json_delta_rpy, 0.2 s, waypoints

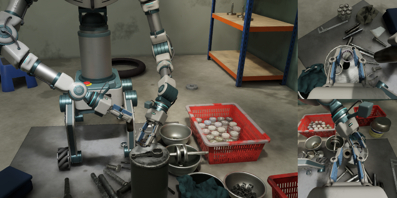R 458 110 389, 9 85 -52, 99 -10 0, 28. L 521 163 308, 47 -55 -70, -76 -65 0, 35. Camera 1444 1 906, -90 18 -41, 19 98 0

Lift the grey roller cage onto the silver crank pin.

{"right": {"position": {"x": 2.1, "y": 5.1, "z": 4.0}, "rotation": {"roll": 1.4, "pitch": -0.4, "yaw": 2.0}, "grip": 0.00}, "left": {"position": {"x": -12.3, "y": 0.3, "z": 5.7}, "rotation": {"roll": -0.6, "pitch": 0.1, "yaw": -9.5}, "grip": 0.26}}
